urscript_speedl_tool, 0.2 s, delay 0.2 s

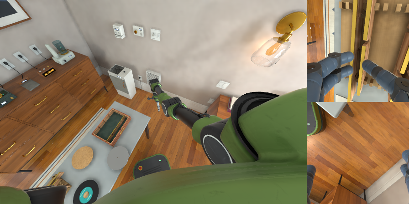R 30 864 537, 0 100 0, -32 0 95, 126, tips 0 -75 146, 12 74 147, -12 74 147. L -756 914 -168, -29 95 14, 86 32 -41, 12, tips 0 15 145, 12 -15 147, -12 -14 146. Base. Camera 1010, 0 84 54, 100 0 0

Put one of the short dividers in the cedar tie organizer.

speedl(in_tool([0.000, 0.000, 0.000, 0.00, 0.00, 0.00]), a=5) # right
rq_move(0) # right
set_thumb([0.000, 0.000, 0.000]) # right
set_index([0.000, 0.000, 0.000]) # right
set_middle([0.000, 0.000, 0.000]) # right
speedl(in_tool([-0.002, 0.019, 0.043, 0.00, 0.00, 0.00]), a=5) # left
rq_move(231) # left
set_thumb([0.000, 0.000, 0.000]) # left
set_index([0.000, 0.000, 0.000]) # left
set_middle([0.000, 0.000, 0.000]) # left
set_base([0.000, 0.000, 0.00])
